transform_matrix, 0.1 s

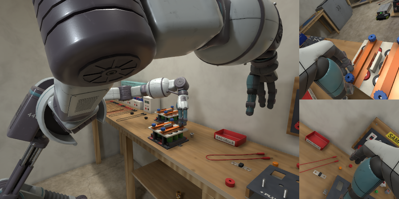R 582 -636 312, 0 0 -100, 100 0 0, 119, tips 21 -14 152, 30 130 154, 6 130 155. L 696 -195 112, 0 0 -100, 63 78 0, 30, tips 16 -33 152, 34 -85 155, 9 -83 153. Base. Camera -55 -834 464, 60 77 -20, 78 -62 -3
right matrix: 0.000 1.000 0.001 0.582 1.000 0.000 0.000 -0.636 0.000 0.001 -1.000 0.312; gripper: 0.119; thumb: 0.021 -0.014 0.152; index: 0.030 0.130 0.154; middle: 0.006 0.130 0.155
left matrix: -0.778 0.628 0.000 0.696 0.628 0.778 -0.003 -0.195 -0.002 -0.002 -1.000 0.112; gripper: 0.030; thumb: 0.016 -0.033 0.152; index: 0.034 -0.085 0.155; middle: 0.009 -0.083 0.153
base: 0.000 0.000 0.000

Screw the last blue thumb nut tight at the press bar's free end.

right matrix: 0.001 1.000 0.000 0.583 1.000 -0.001 0.000 -0.637 0.000 0.000 -1.000 0.312
left matrix: -0.779 0.627 0.003 0.697 0.627 0.779 0.002 -0.194 -0.001 0.004 -1.000 0.111; gripper: 0.036; thumb: 0.021 -0.030 0.153; index: 0.034 -0.086 0.155; middle: 0.009 -0.087 0.155
